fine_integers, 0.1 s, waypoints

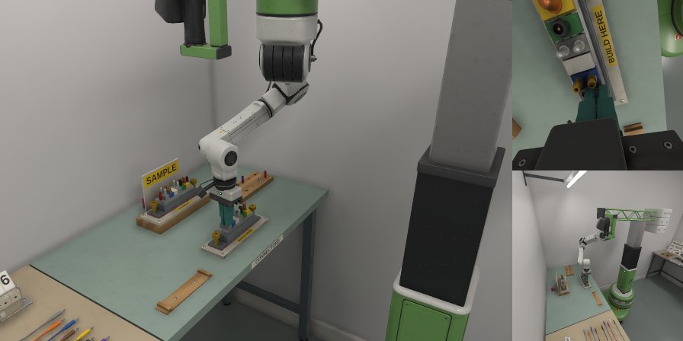R 532 -13 886, 0 -1 -100, -99 15 0, 6. Base. Camera -170 939 1614, 48 -77 -43, -85 -53 -1
53195,-1288,88622,20399,-23809,72,607,0,0,0

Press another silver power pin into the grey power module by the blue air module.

53202,-1288,87934,20240,-23976,50,0,9,0,-1
